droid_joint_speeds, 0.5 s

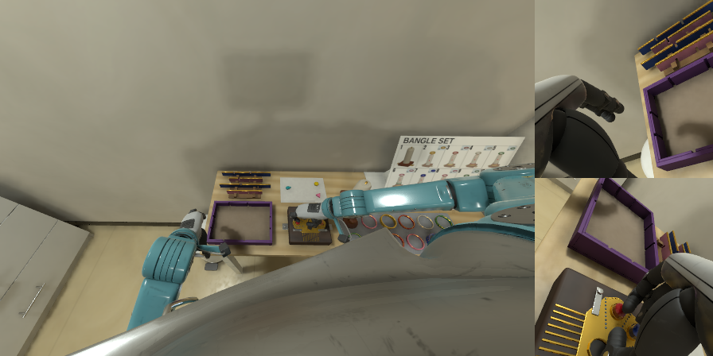R joints 28 67 -80 116 23 -23 25, 283 -228 852, 0 0 -100, 65 76 0, 11, tips 18 29 106, 17 66 110, 7 44 74. L joints -7 9 -36 132 -20 -88 32, 319 97 950, 0 0 -100, -100 0 0, 96, tips 15 12 123, 21 -106 124, 4 -106 125. Torso joints 436. Base. Camera 99 -24 1482, 54 -19 -82, -33 -94 0

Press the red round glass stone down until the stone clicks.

[0.00, 0.02, 0.00, 0.03, 0.01, -0.01, 0.00, 0.89, 0.000, 0.000, 0.000, 0.003, -0.011, -0.009, 0.000, 0.000, 0.000, 0.00, 0.00, 0.00, 0.00, 0.00, 0.00, 0.00, 0.00, 0.000, 0.000, 0.000, 0.000, 0.000, 0.000, 0.000, 0.000, 0.000, 0.000, 0.000, 0.000, 0.000]
